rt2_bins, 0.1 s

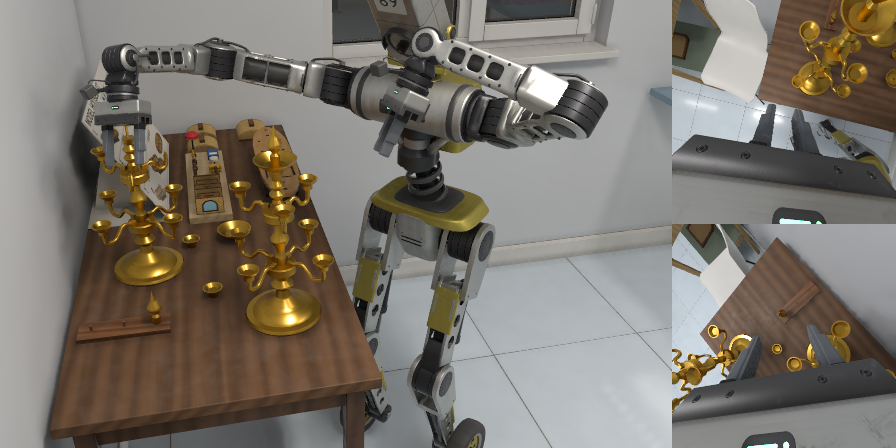R 574 -395 1142, 36 28 -89, 31 -94 -16, 64. L 337 97 1208, 44 -19 -88, -63 -77 -15, 24. Base. Camera 1382 758 1743, -70 -52 -50, -59 81 -1

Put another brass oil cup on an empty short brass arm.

0 126 141 115 125 139 124 107 128 128 128 128 128 128 200 128 128 128
